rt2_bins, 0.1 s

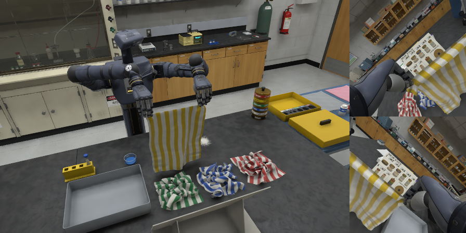R 690 -65 381, 29 1 -96, 95 4 29, 0, tips 12 37 124, 18 51 126, 4 52 125, -12 47 122, -28 49 109. L 717 178 380, 27 -7 -96, -92 27 -28, 0, tips 18 -42 125, 17 -53 126, 4 -49 125, -13 -47 122, -28 -49 109. Base. Camera 1546 -295 899, -79 32 -52, 41 91 -5

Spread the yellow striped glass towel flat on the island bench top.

0 122 128 122 128 128 128 255 128 128 128 128 128 128 128 128 128 128 128 128 128 128 128 122 128 121 128 128 128 255 128 128 128 128 128 128 128 128 128 128 128 128 128 128 128 128 128 128
